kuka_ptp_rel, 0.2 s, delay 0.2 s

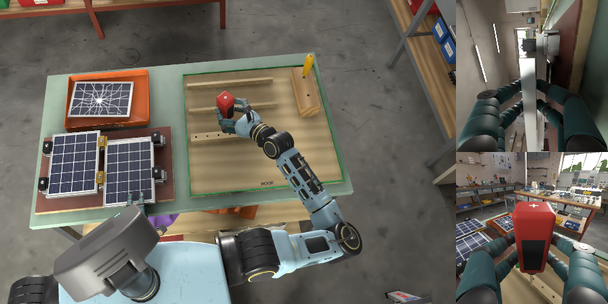R joints -8 58 6 118 81 -29 67, 551 -276 1154, 82 50 -27, 53 -85 3, 34, tips 19 -24 130, 19 26 131, -19 25 131, -19 -25 131. L joints -18 18 -49 99 70 51 -68, 401 62 950, 100 -7 5, 6 4 -100, 9, tips 19 10 129, 19 -15 130, -19 -14 130, -19 12 130. Torso joints 822. Base. Camera -77 -137 2145, 44 -10 -89, -22 -98 1

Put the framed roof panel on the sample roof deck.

R: PTP_REL {A1 0.08, A2 0.00, A3 -0.07, A4 -0.05, A5 0.00, A6 -0.01, A7 -0.01}
R: GRIP(19.6)
L: PTP_REL {A1 -0.51, A2 -1.06, A3 2.76, A4 2.61, A5 5.71, A6 -5.33, A7 -4.67}
L: GRIP(0.0)
